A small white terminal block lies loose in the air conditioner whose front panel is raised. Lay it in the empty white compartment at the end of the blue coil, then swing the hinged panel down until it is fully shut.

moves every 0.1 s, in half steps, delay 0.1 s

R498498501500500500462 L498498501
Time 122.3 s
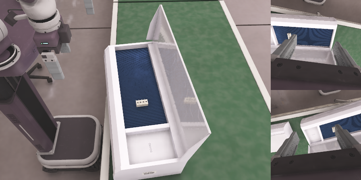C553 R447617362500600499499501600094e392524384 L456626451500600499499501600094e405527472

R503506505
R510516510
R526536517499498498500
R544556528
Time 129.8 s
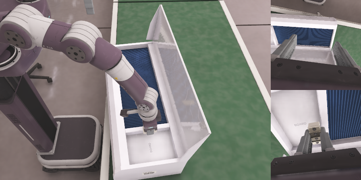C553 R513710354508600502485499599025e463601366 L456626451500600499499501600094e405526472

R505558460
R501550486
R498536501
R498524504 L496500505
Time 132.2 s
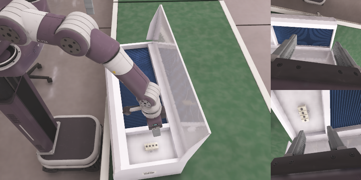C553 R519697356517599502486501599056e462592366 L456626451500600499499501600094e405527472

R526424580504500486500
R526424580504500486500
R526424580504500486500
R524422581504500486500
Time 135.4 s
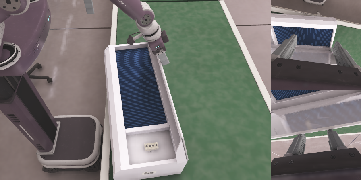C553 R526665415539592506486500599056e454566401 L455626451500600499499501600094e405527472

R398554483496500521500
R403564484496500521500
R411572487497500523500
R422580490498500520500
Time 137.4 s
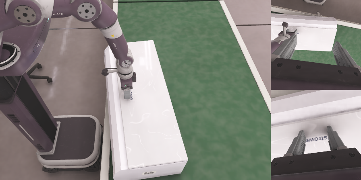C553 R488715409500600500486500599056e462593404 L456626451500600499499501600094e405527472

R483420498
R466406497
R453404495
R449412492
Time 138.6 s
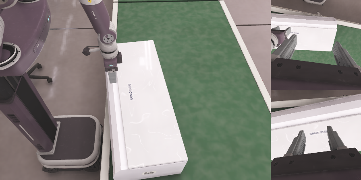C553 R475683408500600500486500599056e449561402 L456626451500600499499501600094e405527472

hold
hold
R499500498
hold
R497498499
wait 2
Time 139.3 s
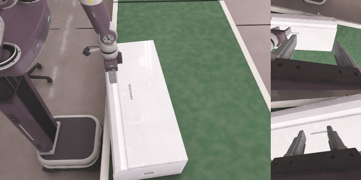C553 R475683407500600500486500599056e449561402 L456626451500600499499501600094e405527472

hold
hold
hold
hold
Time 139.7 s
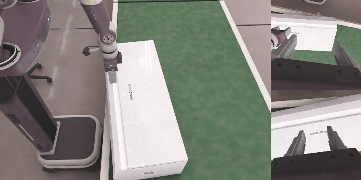C553 R475683407500600500486500599056e449561402 L456626451500600499499501600094e405527472

hold
hold
hold
hold
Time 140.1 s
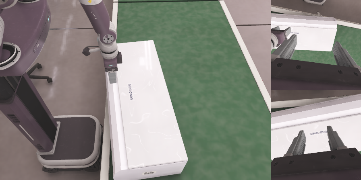C553 R475683407500600500486500599056e449561402 L456626451500600499499501600094e405527472

done
